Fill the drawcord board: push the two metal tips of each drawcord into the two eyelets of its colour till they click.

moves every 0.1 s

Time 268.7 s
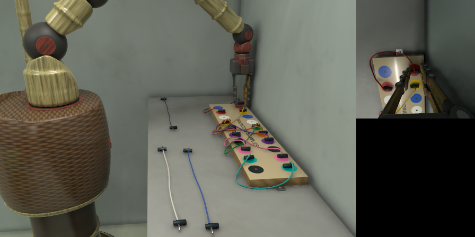C523 R568607560505600501600495507027e481482527

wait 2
R497507498500500501509
R497505498
hold
R497505496
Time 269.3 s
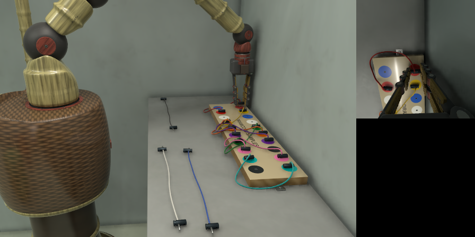C523 R568607560505600500600495507028e481482527

hold
R497503495500500500507
R497502495
R498501496500500500490
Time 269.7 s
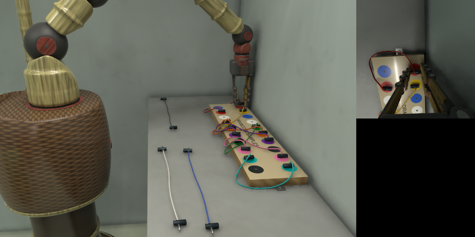C523 R567608559505600500600495507028e481482526

R498501497
R498501498
R498503498
R497504499
